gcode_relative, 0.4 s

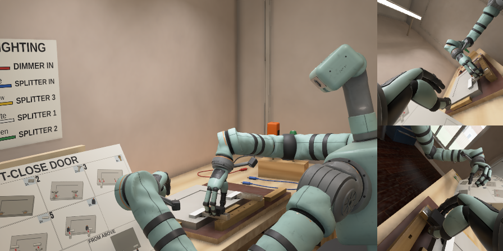R 446 118 67, -1 1 -100, -4 100 1, 35, tips 12 16 104, 17 63 105, 3 63 105. L 479 307 147, 29 -57 -77, -34 69 -64, 22, tips 13 -22 104, 18 -56 105, 4 -57 106. Base. Camera -233 1136 490, 60 -79 -15, -80 -60 -2

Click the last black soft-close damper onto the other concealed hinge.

T1 G91 G1 X1.3 Y-1.9 Z8.5 A-0.1 B0.1 C-0.5 S35.9
T1 M100 (thumb) 0.0 1.2 -0.1
T1 M100 (index) 0.0 -1.1 -0.3
T1 M100 (middle) 1.0 0.0 -0.2
